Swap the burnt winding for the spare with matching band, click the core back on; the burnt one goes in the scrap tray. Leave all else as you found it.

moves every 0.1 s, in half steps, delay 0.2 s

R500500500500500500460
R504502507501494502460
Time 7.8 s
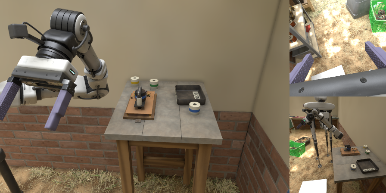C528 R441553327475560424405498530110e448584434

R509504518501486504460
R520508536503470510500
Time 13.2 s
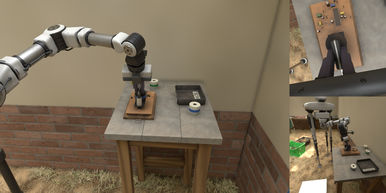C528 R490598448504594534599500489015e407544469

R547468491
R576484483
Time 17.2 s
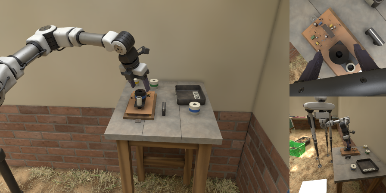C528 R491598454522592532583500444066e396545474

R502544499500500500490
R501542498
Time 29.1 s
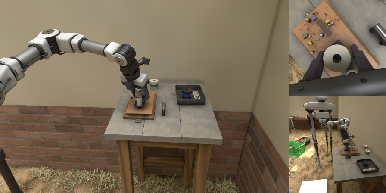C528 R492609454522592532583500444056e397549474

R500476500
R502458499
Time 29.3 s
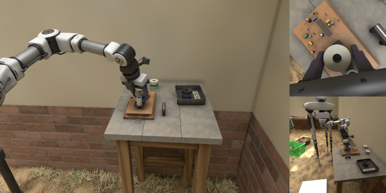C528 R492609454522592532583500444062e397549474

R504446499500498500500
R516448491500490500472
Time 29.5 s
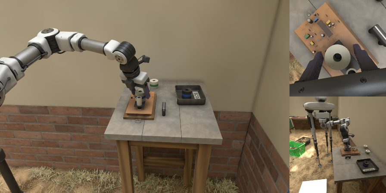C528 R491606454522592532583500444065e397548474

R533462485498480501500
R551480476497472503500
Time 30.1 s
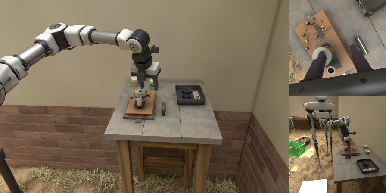C528 R502596449513593533593500463045e410543468

R553540475496470501500
R536552482498480501500
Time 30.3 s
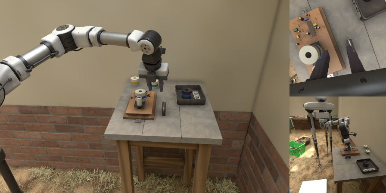C528 R509597446508594534597500476037e419543463

R520548490500488500500
R507534496
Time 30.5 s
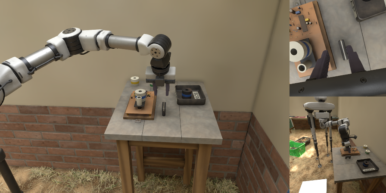C528 R514602443505594533599500486037e426546458

hold
R500504500
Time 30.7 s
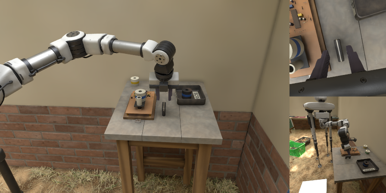C528 R516606442503594534599500489037e429549456

hold
hold
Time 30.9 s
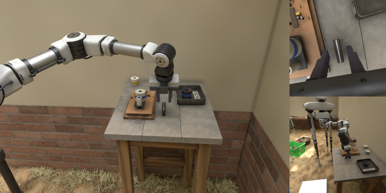C528 R516608442504594534599500489037e429550456

R500508500
R500518500
R500532500
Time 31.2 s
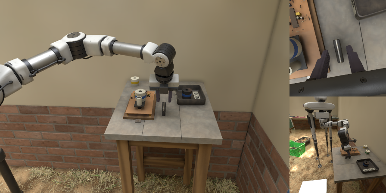C528 R516608442504594534599500489037e429550456

R500540500500500500489
R500538500
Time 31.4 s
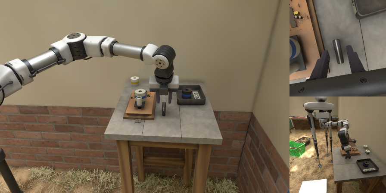C528 R516610442504594534599500489037e429550456

R500528500
hold
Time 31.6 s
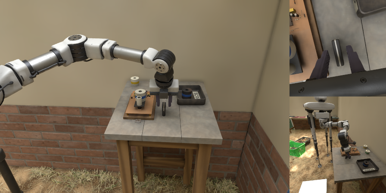C528 R516614442504594534599500489037e430552457

R500504500
hold
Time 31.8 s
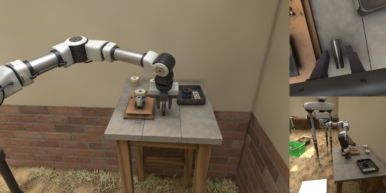C528 R516617442504594534599500489033e430554457

R500500500500500500475
hold
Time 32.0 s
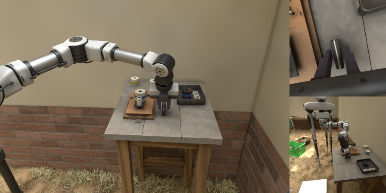C528 R516617442504594534599500489026e430554457

hold
hold
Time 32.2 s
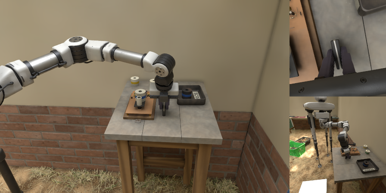C528 R516617442504594534599500489016e430554457

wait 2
R500486500
R500466500
R498436501
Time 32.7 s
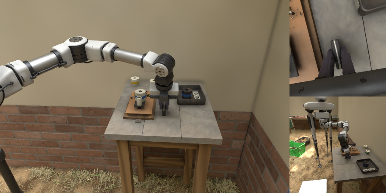C528 R516617442504594534599500489015e430554457

R496416501
R483402505
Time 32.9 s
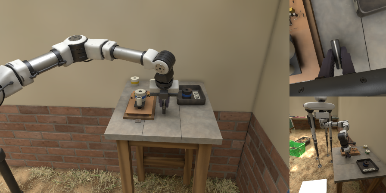C528 R516613442504594534599500489015e430553457

R465404508
R435424514
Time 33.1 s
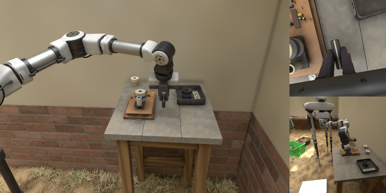C528 R515603442504594534599500489015e429549456

R414452519e427472543
R402480522e416488550
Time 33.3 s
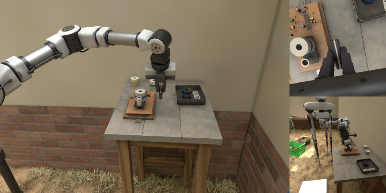C528 R511594443504594534599500489015e426543457

R408498519
R433514512
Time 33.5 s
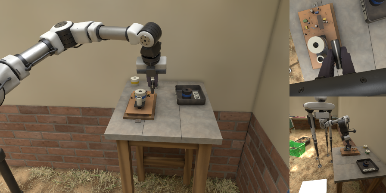C528 R502590445504594534599500489015e419540461

R464522506
R488518503
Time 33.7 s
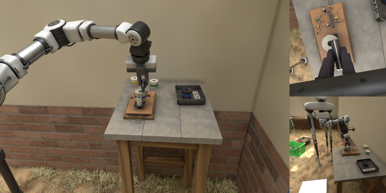C528 R493590447504594534599500489015e410539466

R496508501
hold
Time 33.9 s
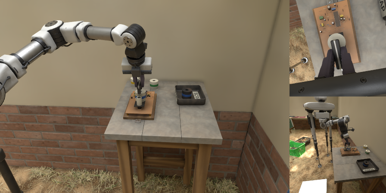C528 R490593448504594534599500489015e407540468

hold
hold
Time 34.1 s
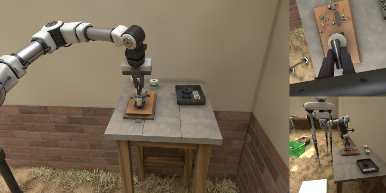C528 R490593448504594534599500489015e407540468

R502504501
R502506501
R502512501
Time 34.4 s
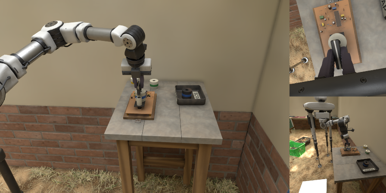C528 R490593448504594534599500489015e406540468

R500516500
R500524500
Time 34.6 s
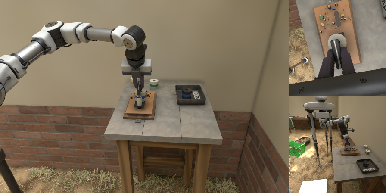C528 R490594448504594534599500489015e407541468

R500528500
R500526500
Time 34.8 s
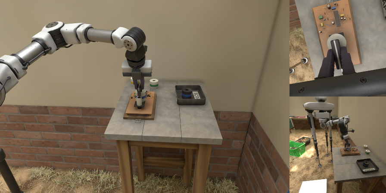C528 R490595448504594534599500489015e407541469

R500522500
R500516500
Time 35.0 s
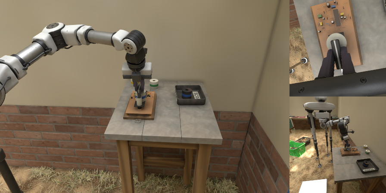C528 R490598448504594534599500489015e407543469

R500518500
R501520502
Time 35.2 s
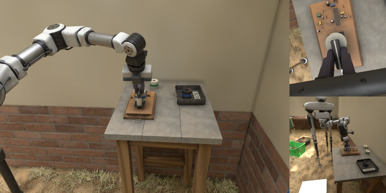C528 R490599448504594534599500489015e407543469

hold
hold
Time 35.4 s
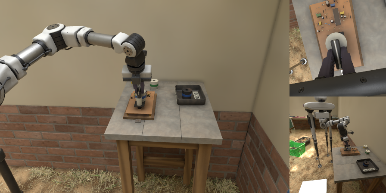C528 R490600448504594535599500489015e407543469

R501510502
R502502499
R502498499
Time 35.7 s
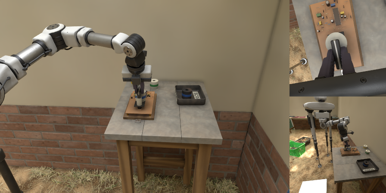C528 R490600448504594535599500489015e407543469

R502496499
hold
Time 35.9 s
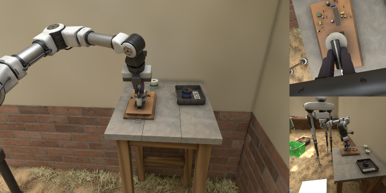C528 R490600448504594535599500489015e407543469

hold
R500500500500500500500
hold
hold
hold
R500500500500500500511
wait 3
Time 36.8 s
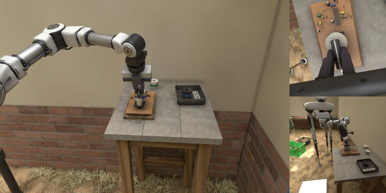C528 R490600448504594534599500489015e407543469

hold
hold
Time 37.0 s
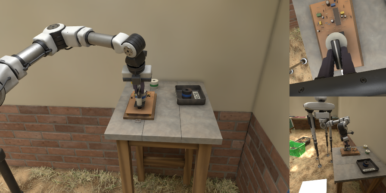C528 R490600448504594534599500489024e407543469

R500494500500500500510
R500480500498500501500
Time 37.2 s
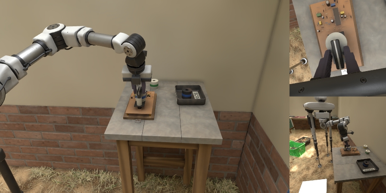C528 R490600448504594534599500489026e407543469

R500460500498500501540
R495438497500500500540
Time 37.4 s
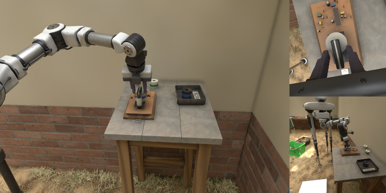C528 R490599448504594534599500489036e407543469

R483424492500500500530
R464416483
